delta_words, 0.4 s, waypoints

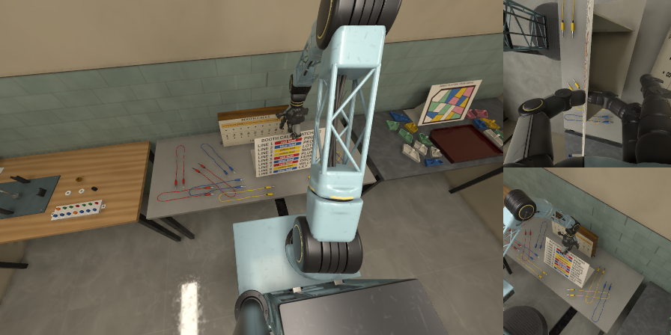R 223 752 675, 4 98 -21, -20 22 96, 0, tips 0 -13 157, 30 100 175, 0 8 159, -30 100 175. Base. Camera 1067, 0 85 53, 100 0 0

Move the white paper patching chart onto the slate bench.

R right 15 up 11 away 3 ccw 2t500509495i500497501m500486491r500495501 B500500500
